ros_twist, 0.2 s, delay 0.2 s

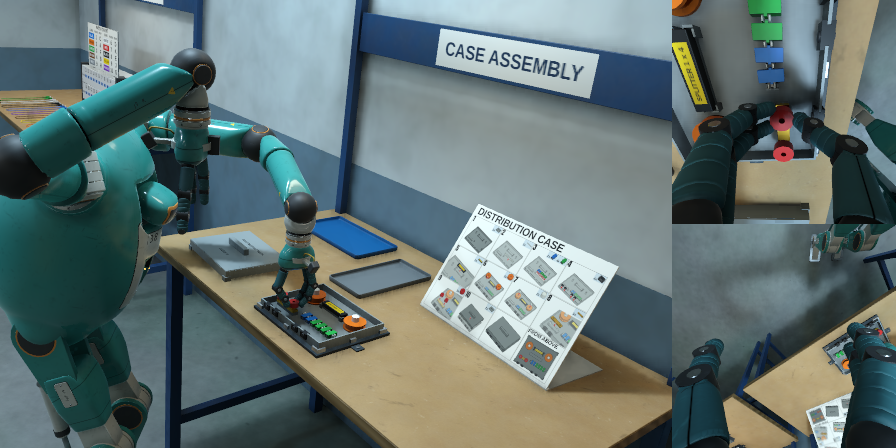R 298 -400 382, 1 0 -100, 0 100 0, 126, tips 0 -75 146, 12 74 147, -12 74 147. L 484 -52 48, 0 0 -100, -86 -52 0, 17, tips 0 17 146, 12 -17 146, -12 -17 147. Base. Camera 488 -1497 780, 5 94 -34, 100 -2 9

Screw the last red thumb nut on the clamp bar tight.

right_twist: {linear: {x: 0.000, y: 0.000, z: 0.000}, angular: {x: 0.00, y: 0.00, z: 0.00}}
right_gripper: {position: 0.126}
right_thumb: {thumb_x: 0.000, thumb_y: 0.000, thumb_z: 0.000}
right_index: {index_x: 0.000, index_y: 0.000, index_z: 0.000}
right_middle: {middle_x: 0.000, middle_y: 0.000, middle_z: 0.000}
left_twist: {linear: {x: 0.002, y: 0.005, z: -0.005}, angular: {x: 0.01, y: 0.00, z: -1.95}}
left_gripper: {position: 0.002}
left_thumb: {thumb_x: 0.000, thumb_y: 0.000, thumb_z: 0.000}
left_index: {index_x: 0.000, index_y: 0.000, index_z: 0.000}
left_middle: {middle_x: 0.000, middle_y: 0.000, middle_z: 0.000}
cmd_vel: {linear: {x: 0.000, y: 0.000}, angular: {z: 0.00}}
